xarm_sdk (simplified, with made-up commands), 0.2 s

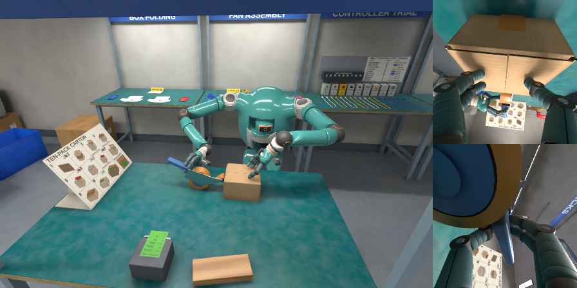R 667 -270 123, 100 0 8, -8 32 94, 16, tips 0 -20 146, 12 13 146, -12 14 146. L 582 42 127, 6 -58 -81, 97 22 -8, 66, tips 0 42 145, 12 -42 147, -12 -41 146. Base. Camera 1510 233 765, -82 -33 -46, -37 93 -1
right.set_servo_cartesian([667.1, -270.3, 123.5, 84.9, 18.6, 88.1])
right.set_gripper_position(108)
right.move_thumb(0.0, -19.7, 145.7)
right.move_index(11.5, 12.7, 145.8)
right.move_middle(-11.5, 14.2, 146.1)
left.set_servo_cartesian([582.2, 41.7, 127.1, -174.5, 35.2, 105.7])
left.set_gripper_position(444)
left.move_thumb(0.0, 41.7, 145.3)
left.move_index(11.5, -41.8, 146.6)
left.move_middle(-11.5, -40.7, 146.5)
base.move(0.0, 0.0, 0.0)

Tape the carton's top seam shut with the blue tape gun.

right.set_servo_cartesian([666.9, -268.1, 124.4, 85.1, 18.1, 88.3])
right.set_gripper_position(9)
right.move_thumb(0.0, 5.3, 134.4)
right.move_index(11.5, -2.3, 139.8)
right.move_middle(-11.5, -2.9, 139.1)
left.set_servo_cartesian([583.5, 42.2, 117.9, -174.0, 34.7, 106.0])
left.set_gripper_position(478)
left.move_thumb(0.0, 46.1, 145.7)
left.move_index(11.5, -41.8, 147.5)
left.move_middle(-11.5, -41.1, 146.6)
base.move(0.0, 0.1, 0.0)
